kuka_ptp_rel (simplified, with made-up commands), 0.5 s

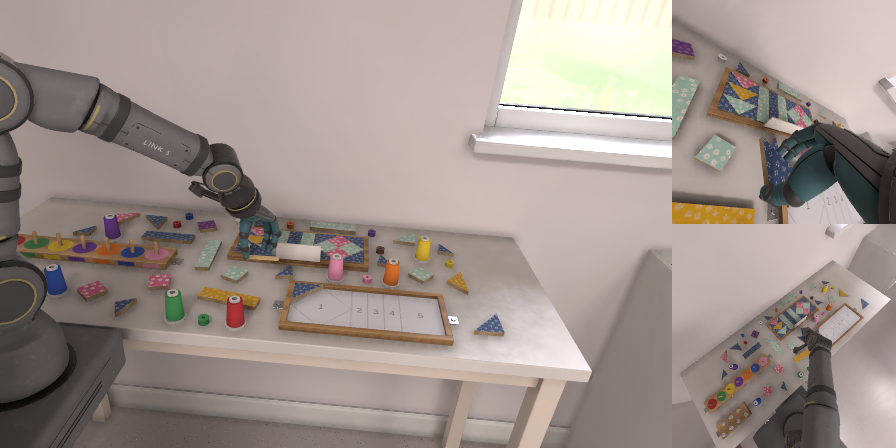R joints 34 4 -18 119 21 28 -31, 342 -304 95, -7 6 -100, 80 -60 -9, 40, tips 13 12 105, 20 65 105, 5 65 106. Torso joints 452. Base. Camera -437 -468 567, 89 1 -46, 5 -100 7

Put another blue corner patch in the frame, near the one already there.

PTP_REL {A1 12.94, A2 10.21, A3 -2.52, A4 -4.73, A5 16.26, A6 0.48, A7 -20.73}
GRIP(37.2)
